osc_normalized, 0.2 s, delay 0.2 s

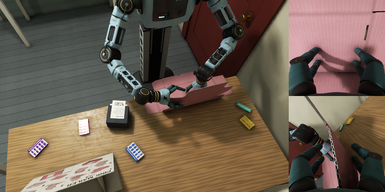R 528 -54 165, 7 94 -34, 72 -29 -63, 68, tips 19 -42 131, 19 43 131, -19 47 131, -19 -42 131. L 451 103 16, 0 0 -100, 1 100 0, 86, tips 18 51 131, 19 -51 131, -19 -51 131, -19 51 131. Base. Camera 1014 -392 1140, -48 13 -87, 26 97 0

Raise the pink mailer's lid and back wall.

[0.187, 0.022, -0.066, 0.082, 0.189, -0.189, -0.31, 0.000, 0.000, 0.000, 0.000, 0.000, 0.000, 0.000, 0.000, 0.000, 0.000, 0.000, 0.000, 0.000, 0.000, 0.000, 0.000, 0.000, 0.000, -0.47, 0.000, 0.000, 0.000, 0.000, 0.000, 0.000, 0.000, 0.000, 0.000, 0.000, 0.000, 0.000, 0.000, 0.000, 0.000]
